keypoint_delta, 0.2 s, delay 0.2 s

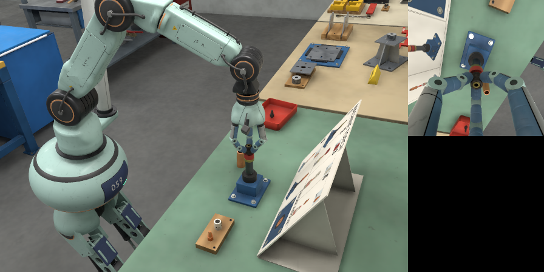R 74 634 885, 0 100 0, -77 0 64, 15, tips 0 -14 146, 14 8 146, -14 8 146. Base. Camera 803, -5 55 83, 100 9 0

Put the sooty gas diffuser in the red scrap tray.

R500498500489499509511499491t500507497i492496496m507496496
